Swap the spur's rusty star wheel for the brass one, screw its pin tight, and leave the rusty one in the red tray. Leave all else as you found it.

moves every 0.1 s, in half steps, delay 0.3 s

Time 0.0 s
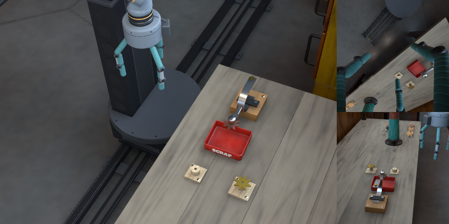C550 R473747497500600499548501587128e476619522

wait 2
R500498500
Re501502510
Re501506516
Re502510518
Re502510520
Re502512522
Re502514526
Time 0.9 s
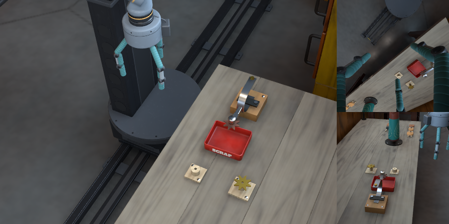C550 R473747497500600499548501587128e476620525

Re502518528
Re503520530
Re503522530
Re500524528
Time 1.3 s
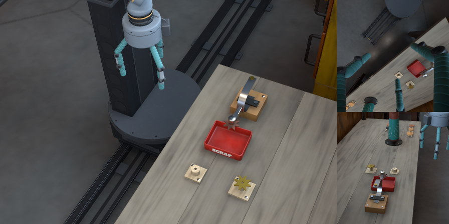C550 R473747497500600499549501587128e477623530

Re500524528
Re502526526
Re502528524
R502502500e502528524
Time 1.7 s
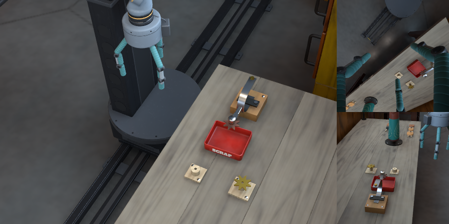C550 R473747497499600499549501587128e477627535

Re500528522
Re500524518
Re501520514
R500502500e501518510
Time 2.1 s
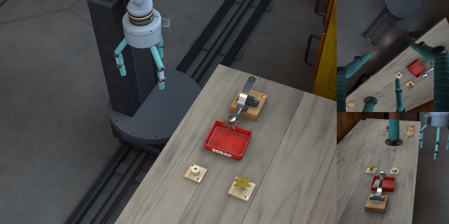C550 R473747497499600499549501587128e477634542

Re501514508
hold
hold
R500502498
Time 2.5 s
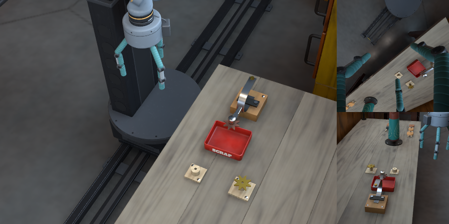C550 R473747497499600499549501587128e477637545

hold
hold
hold
B500497504
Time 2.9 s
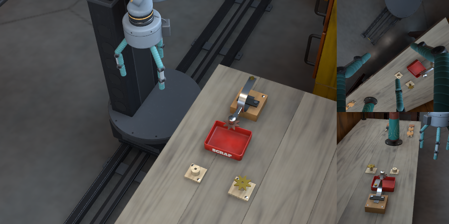C550 R473747497499600499549501587128e477638545

B500488514
B500475527
B499462540
B497453551
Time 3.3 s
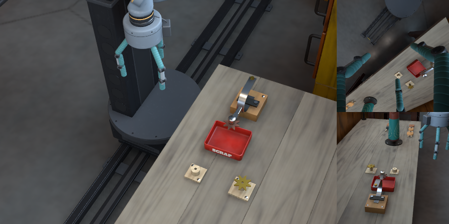C550 R474747496499600499547501588128e478638544

B496445560
B493440565
B489438568
B487439567
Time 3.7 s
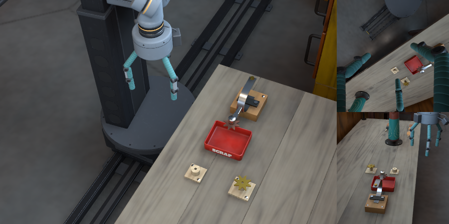C550 R482747482499600499534501594128e479638529

B484443564
B482450558
B484458550
B487468539
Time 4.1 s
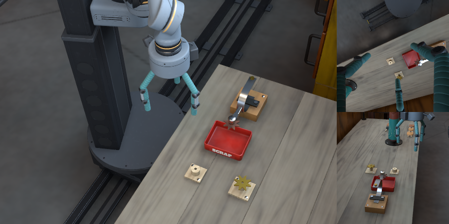C550 R491747467499600499516501599128e479638516

B490479526
B494490513
hold
hold
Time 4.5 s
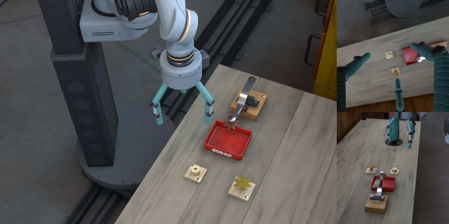C550 R497747459500600499502501600128e479638505

hold
hold
hold
hold
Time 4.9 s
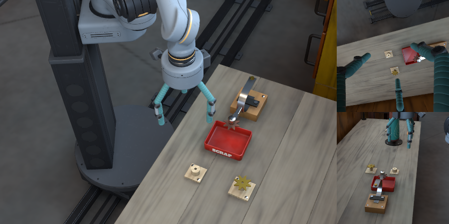C550 R498747459500600499501501600128e479638503

hold
R511502505500512500460
R524504510500528500460
R539508520500544500460
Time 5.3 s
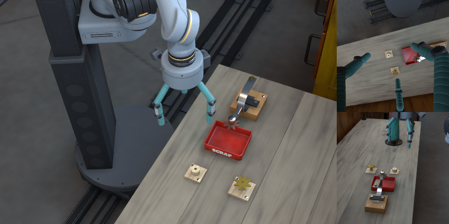C550 R498747459500600499501501600128e479638503

R552510525500556500460
R558512528500564500460
R560512528500568500460
R560514528500570500460
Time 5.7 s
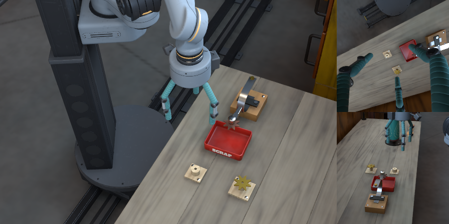C550 R504748462500600499526501597114e482639504

R560518527500570500460
R559524526500568500500
R554528526500568500500
R547538523500568500500
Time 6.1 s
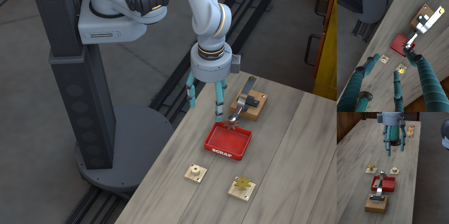C550 R517751468500600499570501571078e492640507

R538546519500566500500
R524546510500558500500
R509542504498548499500
R502532501498534499500
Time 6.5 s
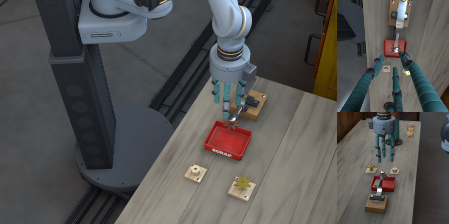C550 R529759473499600500596501527052e502644508

R500520500500522500500
R500510500500512500500
hold
hold
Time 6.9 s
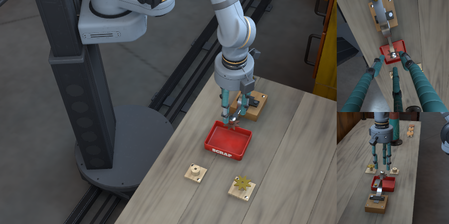C550 R531767474499600500600501495052e508649506

hold
hold
R502508501500500500482
R502514501
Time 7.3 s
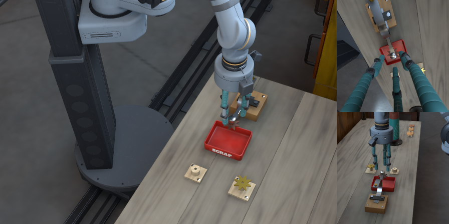C550 R531768474499600500600501492052e509649506

R504520502
R504524502
R502524501
R502522501
R500516500
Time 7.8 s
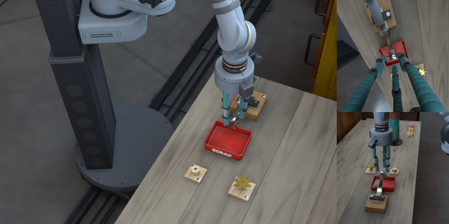C550 R531770474499600500600501492038e510651504

R500510500
hold
hold
R500500500500500500479
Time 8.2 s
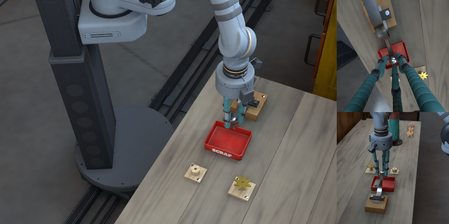C550 R532775474499600500600501492034e512654502

hold
hold
hold
hold
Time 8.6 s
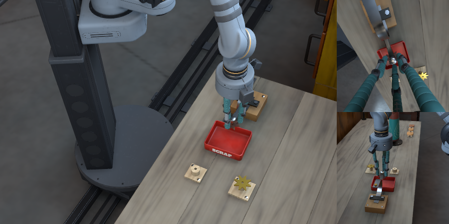C550 R532776474500600500600500492030e512654502

hold
hold
hold
hold
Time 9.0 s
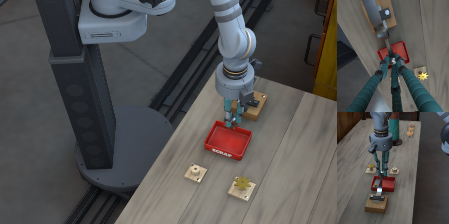C550 R532776475500600500600500492021e512654502

hold
R500500500500488500500
R500500500500474500500
R498500499500456500500
R498500499501438498500
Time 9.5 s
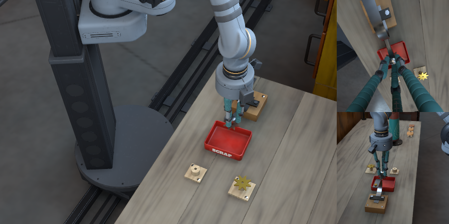C550 R532776475500600500600500493020e512654502

R499500497501420498490
R499500497500408500500
R499500497500402500500
R499500497500400500500
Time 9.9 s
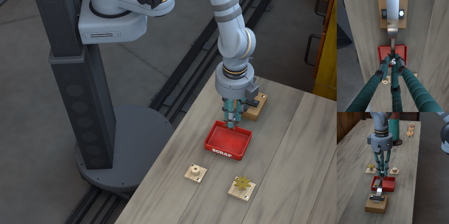C550 R532776475500600500595500530020e512653502

R499500497500398500500
R499500497501400498500
R497500497501400498500
R497500497501400498500
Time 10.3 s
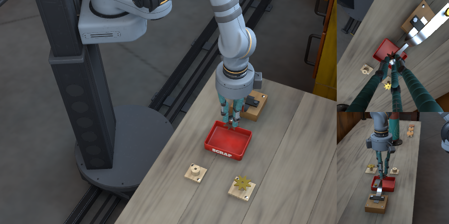C550 R532776475500600500542500591020e511653500

R497500497500400500500
R497500497500400500500
R497500497500400500500
R497500497501400498500
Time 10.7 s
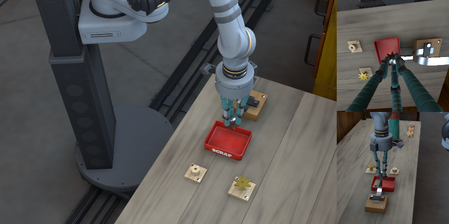C550 R532776475500600500477500597020e510653499

R497500497501400498500
R497500497500402500500
R497500497500414500500
R497500497500430500500
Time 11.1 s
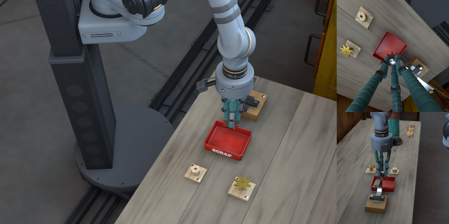C550 R532776475500600500417500556020e509652498

R497500497500460500500
hold
hold
R500500500
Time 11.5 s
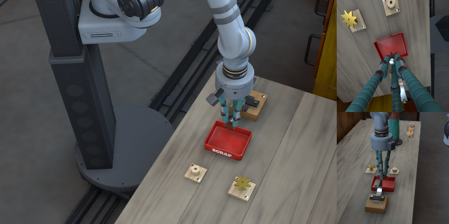C550 R532776475500600500400500500020e508653497

hold
hold
hold
R498500499500500500510
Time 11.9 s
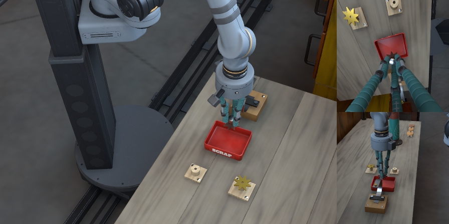C550 R532776475500600500400500499020e508653497

R500500500500500500509
hold
R500500500
R500500500500502500500
R498500499500522500500
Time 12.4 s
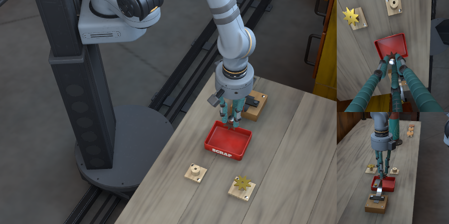C550 R532776475500600500400500499029e508653497

R498500499500550500500
R498500499499576502500
R500500500499596502500
R502500501499604502500
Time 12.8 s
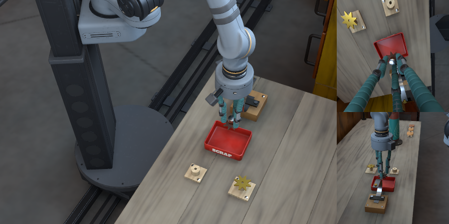C550 R532776475500600500401500517029e508653497

R500500500500606500500
R500500500500606500500
R500500500499606502500
R502500501499606502500
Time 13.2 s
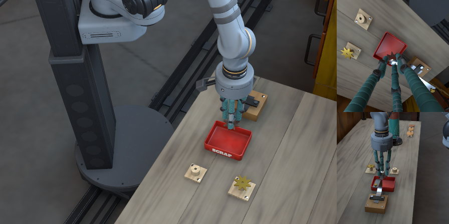C550 R532776475500600500440500580029e509652498

R502500501499606502500
R500500500499606502500
R500500500499606502500
R500500500500606500500
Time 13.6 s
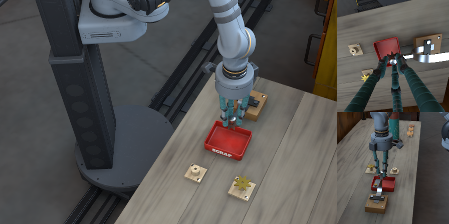C550 R532776475500600500505500600029e510653499

R500500500500606500500
R500500500499606502500
R502500501499606502500
R502500501497608501500
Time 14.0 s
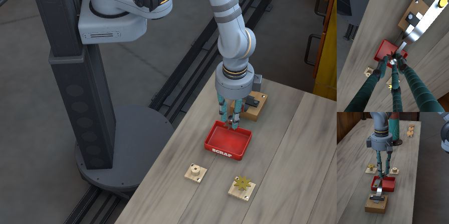C550 R532776475500600500582500558029e511653501

R500500500499606502500
R500500500500606500500
R500500500500606500500
R500500500499606502500
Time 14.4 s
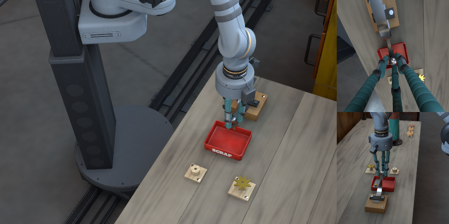C550 R532776475500600500600500491029e512654502

R502500501499606502500
R502500501499606502500
R500500500499606502500
R500500500499606502500
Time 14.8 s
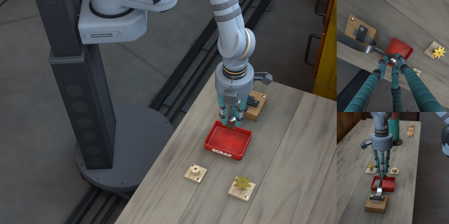C550 R532776475500600500563500422029e512655504

R500500500499606502500
R500500500500592500500
R501500498500574500500
R500500500500546500500
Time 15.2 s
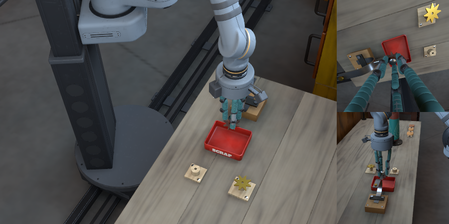C550 R532776475500600500487500401029e513656506

hold
hold
R501500498499500502500
hold
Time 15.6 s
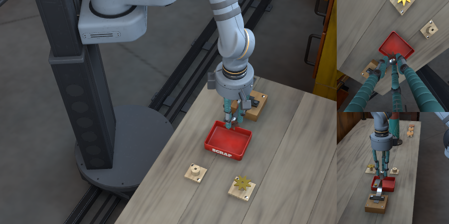C550 R532776475501600500444501417029e512657508

hold
R499500502
R499498502500500500486
hold
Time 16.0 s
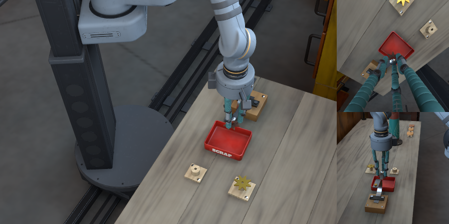C550 R532776475500600500444500417029e513657508

hold
R500500500
hold
hold
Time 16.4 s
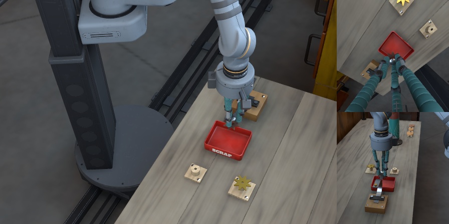C550 R532775475500600500444500417022e513657508

R502500501501494498492
R502500501501472498500
R502500501500444500500
R502500501500418500500
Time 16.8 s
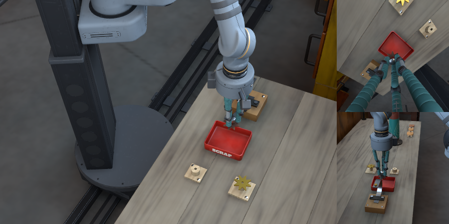C550 R532775475500600500444500417020e513657508

R502500501501402498500
R500500500501396498500
R500500500501394498500
R500500500501394498500
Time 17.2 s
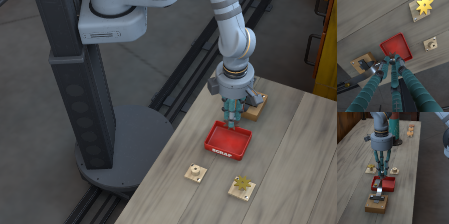C550 R532775475500600500498500400020e513656507

R500500500501394498500
R500500500501394498500
R500500500501394498500
R500500500501394498500
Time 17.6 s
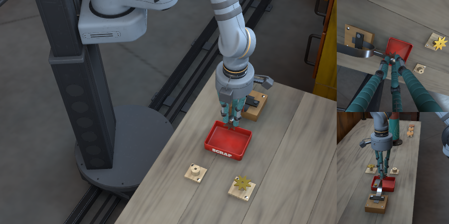C550 R532775475500600500571500429020e512655505

R500498500501392498500
R500500500500394500500
R500500500500394500500
R500500500502394501500
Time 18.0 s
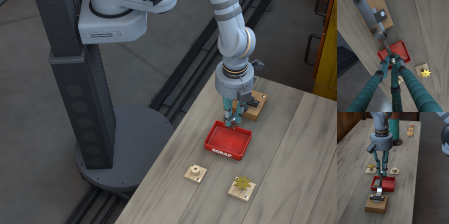C550 R532775475500600500600500492020e512654504

R500498500502394501500
R500500500501392498500
R500500500501394498500
R500498500500394500500
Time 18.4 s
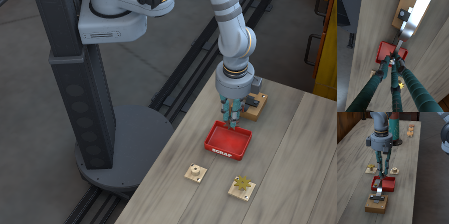C550 R532775475499600500575501566020e512653502

R498498499500394500500
R498498499501394498500
R498500499500394500500
R498498499500392500500
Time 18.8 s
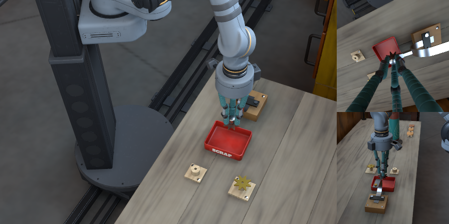C550 R532775475500600499504501600020e511652501

R498498499500394500500
R498500499500394500500
R498500499500396500500
R498500499500410500500
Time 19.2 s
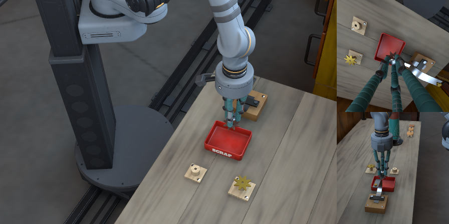C550 R532775475500600500431500573020e509652499

R498500499500430500500
R498500499500460500500
hold
hold
